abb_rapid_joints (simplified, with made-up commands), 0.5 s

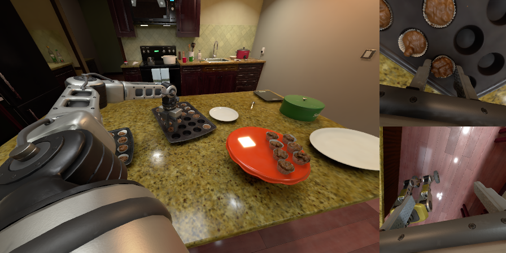R joints 10 136 15 98 141 -104 17, 300 -356 396, 0 0 -100, 0 -100 0, 110. L joints 104 83 -117 81 -86 77 13, 384 550 36, 0 0 -100, 27 -96 0, 43. Torso joints 464. Base. Head 49 35. Camera 97 66 439, 53 62 -58, 76 -65 0
T_ROB_R: MoveAbsJ [9.7,135.8,15.5,98.3,140.5,-103.9,17.4], v10, fine, tool0;
T_ROB_R: g_MoveTo 110.0;
T_ROB_L: MoveAbsJ [103.7,83.0,-117.0,81.0,-86.4,77.0,12.8], v10, fine, tool0;
T_ROB_L: g_MoveTo 42.7;
Set_torso [463.9];
Set_base [0.0,0.0,0.0];
Set_head [49.3,35.5];

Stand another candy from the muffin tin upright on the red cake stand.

T_ROB_L: MoveAbsJ [109.2,83.8,-110.6,88.4,-88.2,88.5,20.3], v150, fine, tool0;
T_ROB_L: g_MoveTo 40.2;
Set_base [-0.3,0.0,0.0];
